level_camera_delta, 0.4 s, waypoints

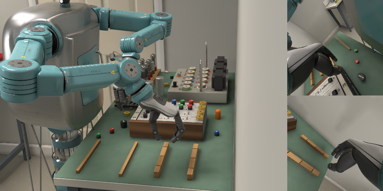R 36 510 989, -1 100 0, 97 1 -23, 30, tips 15 24 124, 24 69 126, 6 69 125. L -105 523 1286, 2 100 7, 31 -7 95, 15, tips 15 -26 125, 15 -68 126, 7 -44 74. Base. Camera 643, -2 36 93, 100 6 0

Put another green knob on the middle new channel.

R500500500t500500500i500501500m500500500 L465502491496564502499t500500500i500500500m500501500 B500500500
